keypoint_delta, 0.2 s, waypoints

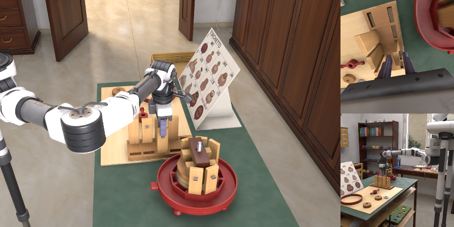R -15 734 987, 0 100 2, 18 2 -98, 28. Base. Camera 858, 1 56 83, 100 -2 0

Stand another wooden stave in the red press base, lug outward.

R500500500505500472495500528
